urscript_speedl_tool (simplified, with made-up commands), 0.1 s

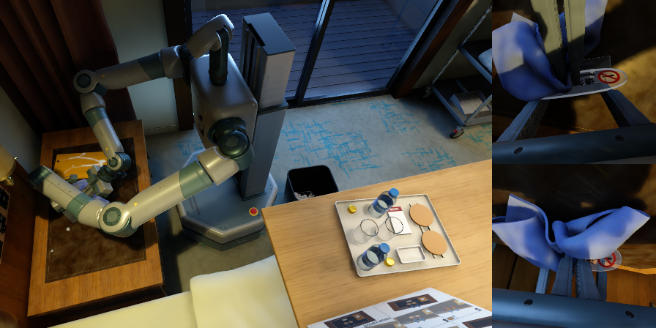R -585 1232 590, -69 57 -44, 54 0 -84, 6. L -615 1252 566, 0 100 0, 61 0 -79, 90. Base. Camera 1769, 7 83 55, 100 -9 0

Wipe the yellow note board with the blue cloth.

right: speedl(in_tool([-0.006, -0.119, 0.013, 0.00, 0.00, 0.00]), a=5)
right: rq_move(240)
left: speedl(in_tool([0.001, -0.003, -0.001, 0.00, 0.00, 0.00]), a=5)
left: rq_move(76)
set_base([0.000, 0.000, 0.00])
